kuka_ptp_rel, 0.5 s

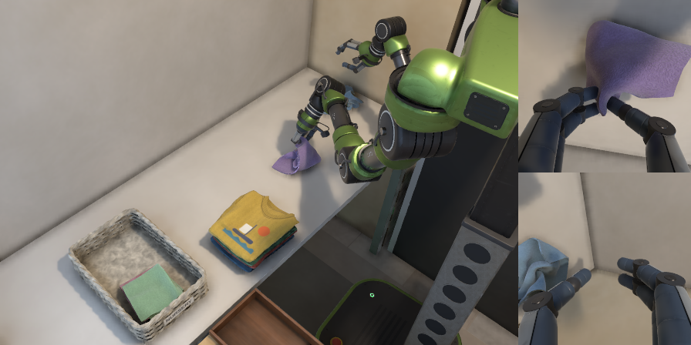R joints 25 9 121 7 -112 -17, 586 -398 1081, 86 -7 -51, 51 -4 86, 33, tips 0 -26 146, 12 24 147, -12 24 147. L joints -43 29 67 -36 -105 -54, 555 -118 895, 25 -12 -96, 10 99 -10, 6, tips 0 10 142, 12 -14 146, -12 -11 145. Torso joints 687. Base. Camera -140 978 2050, 44 -54 -72, -77 -64 1

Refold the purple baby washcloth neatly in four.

R: GRIP(33.4)
L: PTP_REL {A1 -2.31, A2 6.39, A3 -14.64, A4 1.03, A5 1.39, A6 4.27}
L: GRIP(0.0)
